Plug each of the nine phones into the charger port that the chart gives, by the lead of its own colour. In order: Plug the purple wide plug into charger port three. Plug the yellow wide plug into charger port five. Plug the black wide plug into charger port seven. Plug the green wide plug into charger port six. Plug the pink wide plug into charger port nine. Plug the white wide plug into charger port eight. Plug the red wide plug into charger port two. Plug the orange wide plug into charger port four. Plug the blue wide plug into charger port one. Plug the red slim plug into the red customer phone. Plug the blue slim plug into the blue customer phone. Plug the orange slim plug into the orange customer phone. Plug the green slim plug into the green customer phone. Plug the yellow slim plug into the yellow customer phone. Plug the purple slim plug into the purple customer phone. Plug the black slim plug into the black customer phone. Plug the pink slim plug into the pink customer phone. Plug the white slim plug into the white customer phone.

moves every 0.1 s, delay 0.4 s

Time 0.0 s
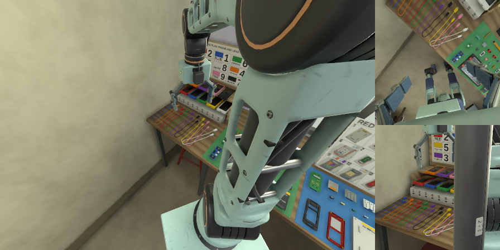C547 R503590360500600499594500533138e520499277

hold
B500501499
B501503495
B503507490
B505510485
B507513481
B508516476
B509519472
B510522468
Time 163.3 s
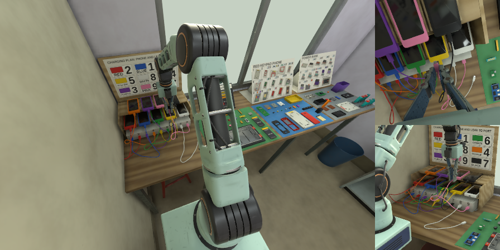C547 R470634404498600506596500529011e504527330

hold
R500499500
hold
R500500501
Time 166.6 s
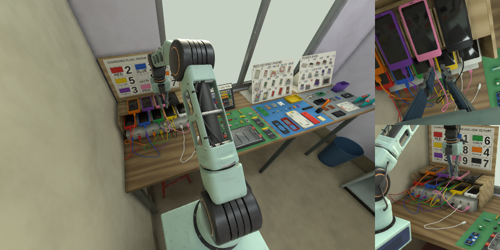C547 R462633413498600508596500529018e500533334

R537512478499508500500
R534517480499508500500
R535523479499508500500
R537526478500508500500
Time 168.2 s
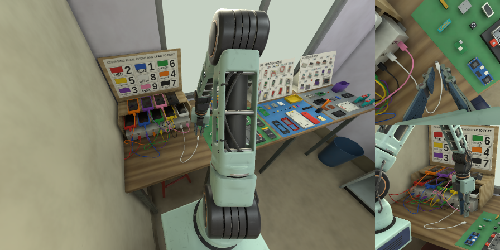C547 R514659380500600507599501488018e521519324

R499519496
R499522496
R500518496
R500515497
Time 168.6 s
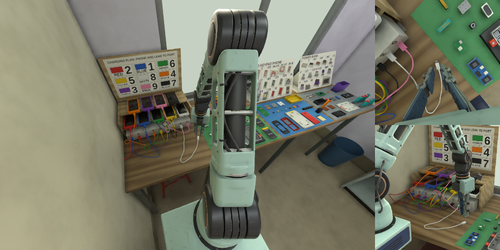C547 R514660381501600507599500488018e520519324

R500511499
R500506500
hold
R500500500500500500491
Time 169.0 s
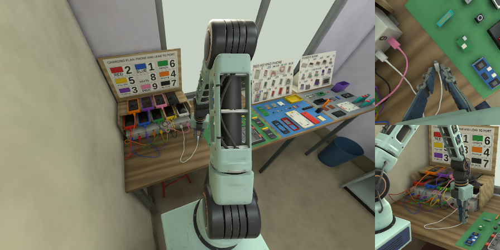C547 R514669379501600507599500488018e519523329

R500500500500500500482
hold
hold
hold
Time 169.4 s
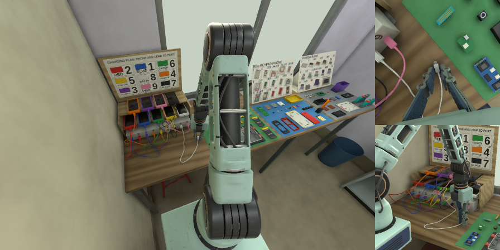C547 R514671379501600507599500488018e519525330

hold
hold
hold
R499491502
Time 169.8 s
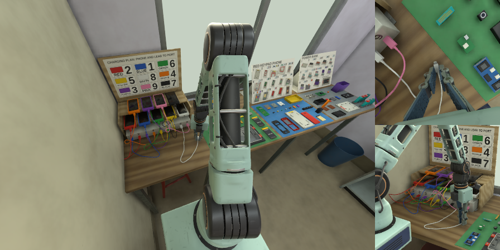C547 R514671379501600507599500488011e519525330

R497482504500499500500
R492481510500495500500
R487484518500490500500
R481483526500486500500
R477481531500484500500
R475481533500483500500
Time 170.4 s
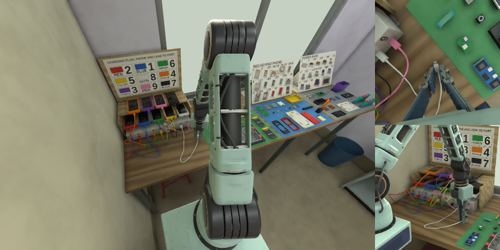C547 R513667380501600507599500489011e519523328

R475483534501483500500
R479487529501485500500
R483490524501489500500
R488494517500494501500
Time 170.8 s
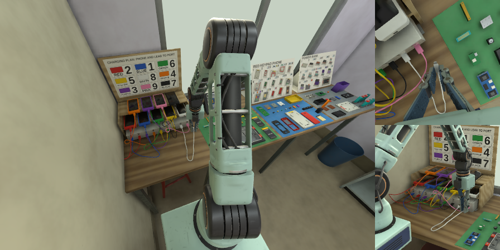C547 R506659390500600507600500509011e518524329

R493498511500497501500
R497500506
hold
R500500500
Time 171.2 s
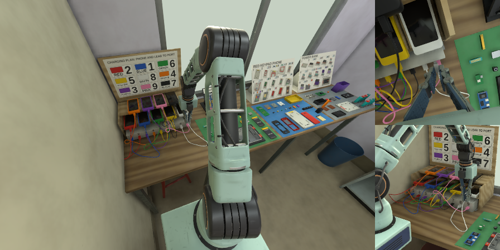C547 R496653403498600507595500530011e517528333

hold
hold
R500500503
R500501506
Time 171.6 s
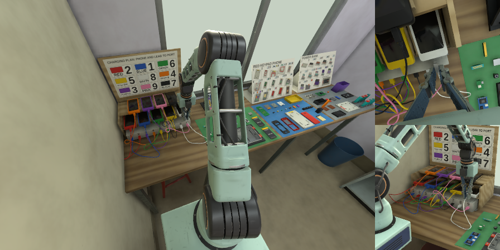C547 R494652406497600507594500533011e517530335

R499501508
R498501508501500500500
R497500509
R496500510
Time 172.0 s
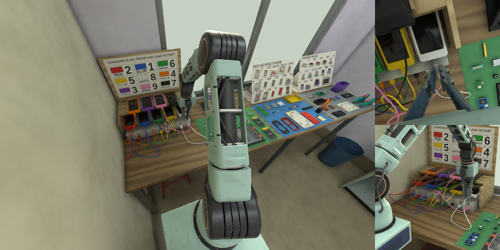C547 R494652407497600507594500533011e517530335

R497500510
hold
R500500502
R501500500501500500500
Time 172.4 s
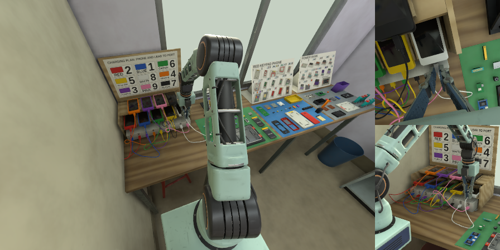C547 R494653410497600506594500533011e516532337

R501500499
hold
hold
R501500499500500500510
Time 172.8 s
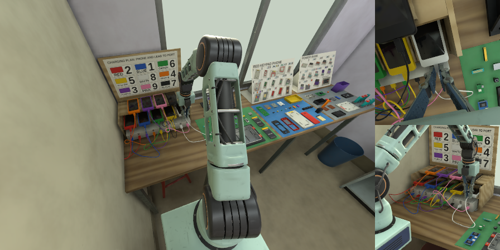C547 R493653410497600507594500533011e516533337

R500500499500500500507
hold
hold
R500494500
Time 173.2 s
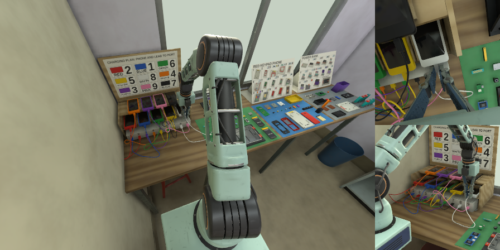C547 R494653410497600507594500533011e516532336

R500482500
R500475496500500500540
R500476489500500500540
R499478479499500500539e505480480
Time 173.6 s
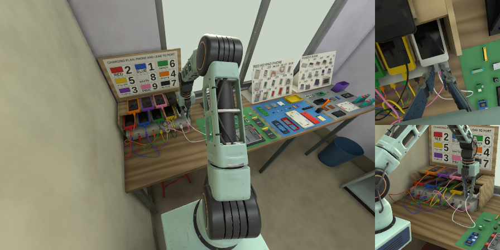C547 R494653410497600507594500533018e516532336

R498477467e505474472
R498475459e503470465
R498474456
R498474455
